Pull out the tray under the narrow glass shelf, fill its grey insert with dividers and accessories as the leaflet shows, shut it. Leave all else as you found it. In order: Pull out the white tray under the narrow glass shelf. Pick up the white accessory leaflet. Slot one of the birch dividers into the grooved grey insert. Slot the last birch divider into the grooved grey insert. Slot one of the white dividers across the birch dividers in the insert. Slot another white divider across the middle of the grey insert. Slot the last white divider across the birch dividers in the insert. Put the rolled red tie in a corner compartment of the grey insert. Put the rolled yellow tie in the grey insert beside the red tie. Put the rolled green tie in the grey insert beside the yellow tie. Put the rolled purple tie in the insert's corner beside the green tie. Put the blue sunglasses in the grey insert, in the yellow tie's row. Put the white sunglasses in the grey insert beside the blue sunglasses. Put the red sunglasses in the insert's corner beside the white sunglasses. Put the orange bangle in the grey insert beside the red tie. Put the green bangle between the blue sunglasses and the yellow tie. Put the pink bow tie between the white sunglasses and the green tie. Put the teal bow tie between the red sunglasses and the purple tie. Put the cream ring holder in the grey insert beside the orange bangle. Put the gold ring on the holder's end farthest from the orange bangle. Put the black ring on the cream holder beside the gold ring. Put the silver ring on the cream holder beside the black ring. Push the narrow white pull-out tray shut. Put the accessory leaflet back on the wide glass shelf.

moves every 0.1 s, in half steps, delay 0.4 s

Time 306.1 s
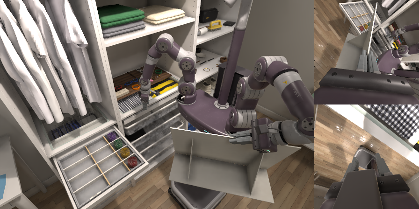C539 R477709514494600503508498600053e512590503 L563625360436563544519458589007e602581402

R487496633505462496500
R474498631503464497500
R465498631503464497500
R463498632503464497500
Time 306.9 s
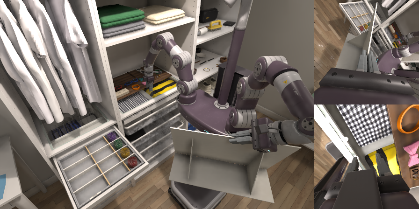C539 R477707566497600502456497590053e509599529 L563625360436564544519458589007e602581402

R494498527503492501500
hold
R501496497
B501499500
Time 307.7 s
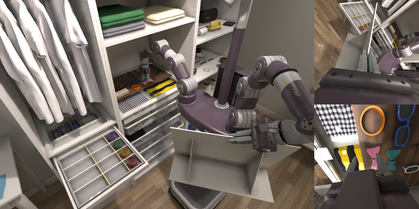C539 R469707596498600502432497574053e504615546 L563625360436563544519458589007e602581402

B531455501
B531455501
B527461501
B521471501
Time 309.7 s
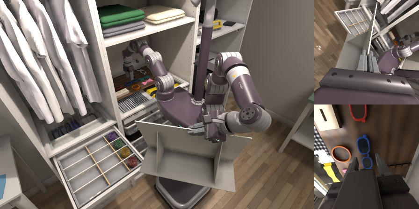C539 R433707606498600502432497573053e469615555 L529625370436564543519458589007e568581412

R513560500497502497500
R506546500
R502524499
R501506497
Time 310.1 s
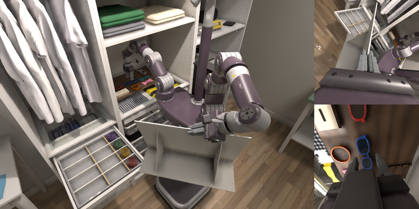C539 R433709606499600501432498573053e468617556 L529625370436564543519458589007e568581412

hold
hold
hold
R502498499500500500460
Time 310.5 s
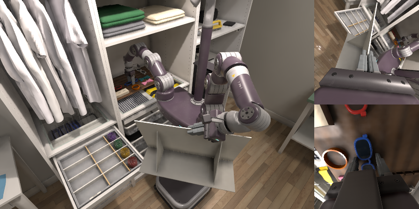C539 R435719606500600500433500574053e467623559 L528625370436564543519458589007e568581412

R502498499500500500460
R501498497500500500460
R501498497500500500490
R501498497500500500490
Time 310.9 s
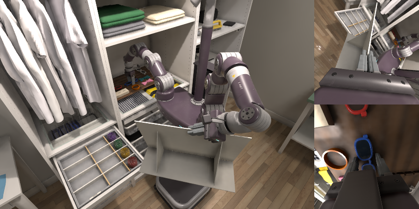C539 R435720606500600500433500574053e467623559 L529625370436564543519458589007e568581412

R500498500500500500490
hold
hold
hold
hold
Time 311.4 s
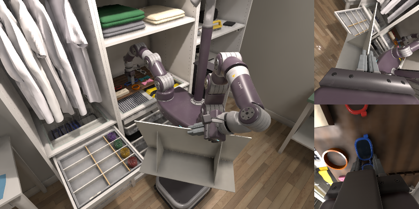C539 R435720606500600500433500574035e467623559 L529625370436564543519458589007e568581412

hold
hold
R501498497
R501498496
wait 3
R503476497
R504452494
R513432483
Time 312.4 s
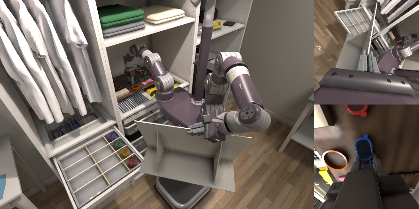C539 R435720606500600500433500574035e467623559 L529625370436564543519458589007e568581412

R520428470
R516450478
hold
R502498499
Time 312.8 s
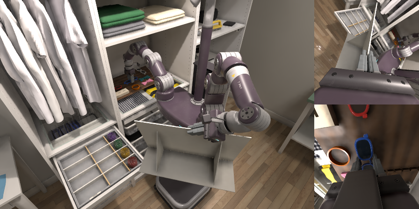C539 R435713605500600500433500574035e468620558 L528625370436564543519458589007e568581412

R500500500
hold
B506506500
B516515500
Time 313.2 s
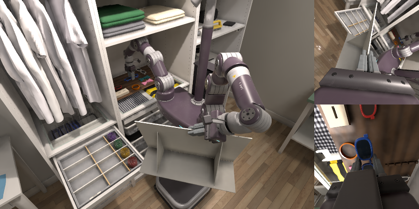C539 R438705602500600500433500574035e471611554 L529625370436563543519458589007e568581412

B526525500
B535534500
B541539501
B542540501
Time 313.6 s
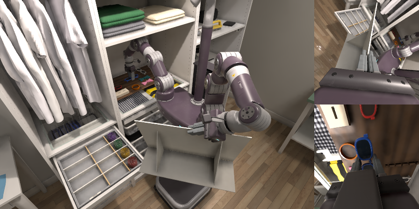C539 R438706601500600499433501574035e471611552 L529624370436564543519459589007e567581411

B539539500
B534534500
B526525500
B516515500
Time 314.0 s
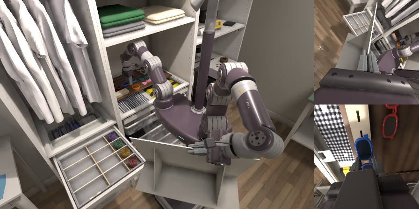C539 R435705577500600500433500574035e468611533 L526625346436563543519458589007e565581391

hold
hold
hold
hold
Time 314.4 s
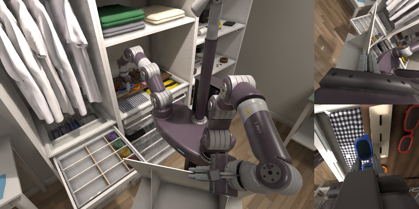C539 R433705559500600500433500574035e466611513 L524626327436563544519458589007e563581371

hold
hold
hold
hold
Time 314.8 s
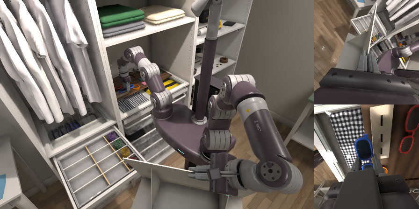C539 R433706560500600499433501574035e466611511 L524625328436564543519458589007e563581369

hold
R525500452
R550500400
R559496378
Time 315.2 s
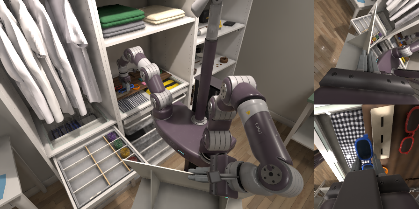C539 R433705558500600500433500574035e466611511 L524625327436563543519458589007e563581369

R559496378499502498500
R558498379
R554502380
R547504378
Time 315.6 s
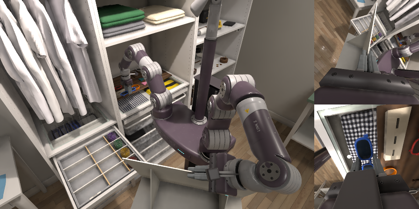C539 R441706543500600501433499574035e471601501 L524625327436564543518458589007e563581369

R537504375
R525504370497502499500
R511508370
R493510372
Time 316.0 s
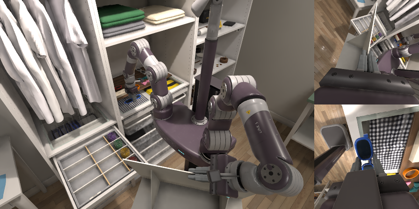C539 R451706520500600501433499575035e476594490 L524625327436564543519458589007e563581369

R475512376
R458514377
R447516381496502501500
R444514384
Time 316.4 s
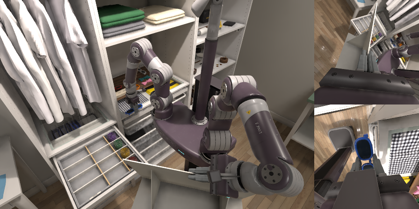C539 R454708489501600502434499575035e479588473 L524625327436563543519458589007e563581369

R440512385
R437512384496500501500
R434512385
R432512387496502501500
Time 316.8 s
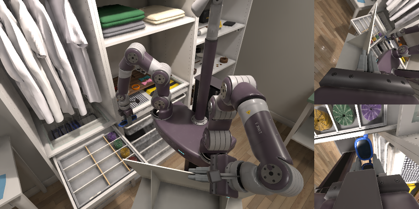C539 R445711467501600502435499576035e473590464 L524625327436563543519458589007e563581369

R432510387
R430510388
R431510390498500501500
R430510388
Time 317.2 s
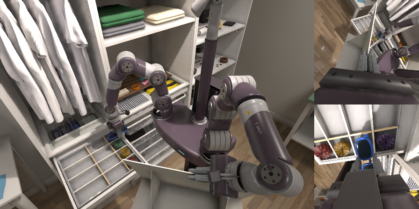C539 R431714442502600502435500576035e463594450 L524625327436563543519458589007e563581369

R430510388
R431510390497502503500
R432510392
R437512401
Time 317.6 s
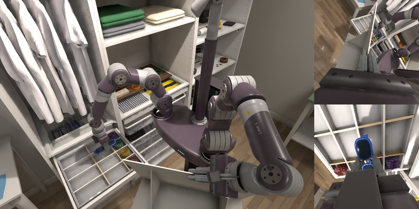C539 R417716419502600502436500577035e455603437 L524625327436563543519458589007e563581369

R445514415
R465518444
R483522474
R495514491
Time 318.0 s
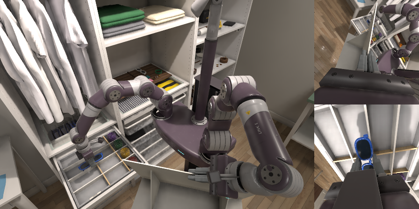C539 R400719393502600501436500577035e445619421 L524625327436563543519458589007e563581369

hold
R501498502500500500500
hold
hold
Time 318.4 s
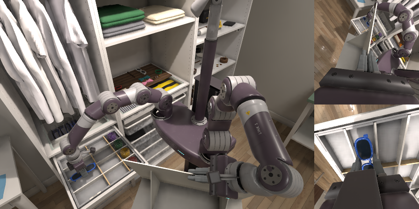C539 R395723385501600501436500577035e443627417 L524625327436563543519458589007e563581369

hold
hold
hold
R501498504
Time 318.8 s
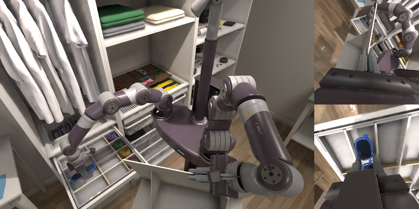C539 R395723385501600500436500577035e443628417 L524625327436563543519458589007e563581369

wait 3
R501520497498502501500
R501540496
R501544496498500501500
R502538499
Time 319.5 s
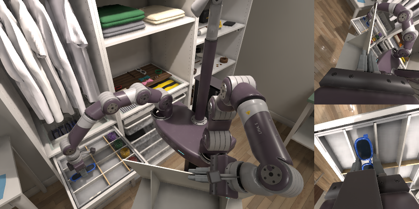C539 R395723385501600500436500577035e443628417 L524625327436563543519458589007e563581369

R503536501
R503532503
R501520502
hold
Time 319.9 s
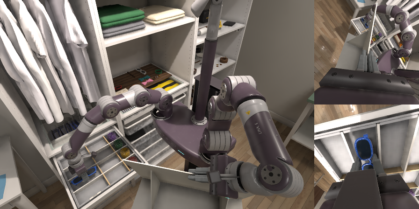C539 R395731384501600500437501578035e441633416 L524625327436564543519458589007e563581369

hold
R503502503
hold
hold
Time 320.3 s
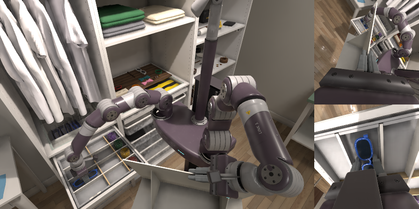C539 R395737384500600499437501577035e441637415 L524625327436563543519458589007e563581369

R503502503500500500510
R503502503500500500508
hold
hold
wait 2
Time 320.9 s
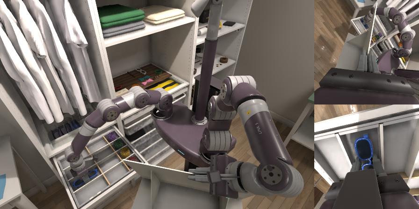C539 R395737384500600499437501577037e441637415 L524625327436563543519458589007e563581369

R501456502
R501418504500502500500
R511408520500512500500
R525422538501526497500
R539448563501546497500
